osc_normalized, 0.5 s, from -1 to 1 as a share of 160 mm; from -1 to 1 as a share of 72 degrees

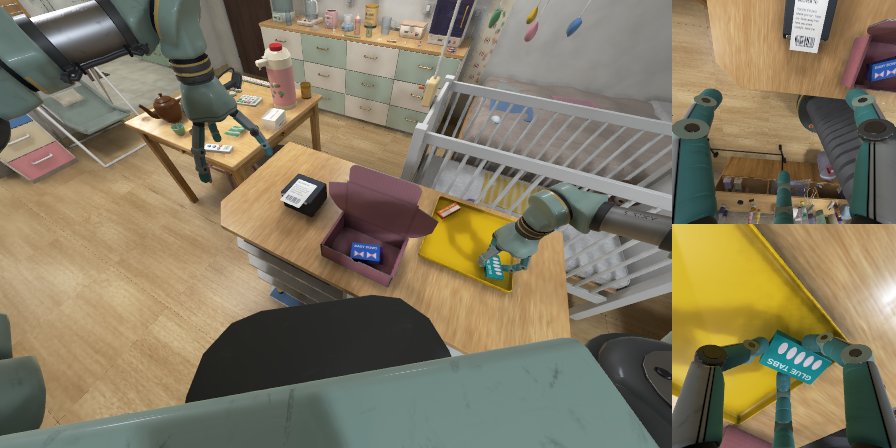R 339 -505 37, 0 0 -100, -93 36 0, 45, tips 0 -28 145, 28 15 146, -28 15 146. L 556 158 317, 0 0 -100, 0 -100 0, 142, tips 0 82 147, 71 -41 147, -71 -41 147. Base. Camera 100 -13 623, 59 -9 -80, -14 -99 0

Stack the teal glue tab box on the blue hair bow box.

[-0.034, 0.475, 0.501, 0.001, -0.003, 0.373, 0.58, 0.000, 0.000, 0.000, -0.006, 0.000, 0.001, 0.007, 0.008, 0.000, -0.002, 0.001, 0.001, 0.000, 0.000, 0.000, -1.00, 0.000, 0.000, 0.000, 0.000, 0.000, 0.000, 0.000, 0.000, 0.000, 0.000, 0.000, 0.000]
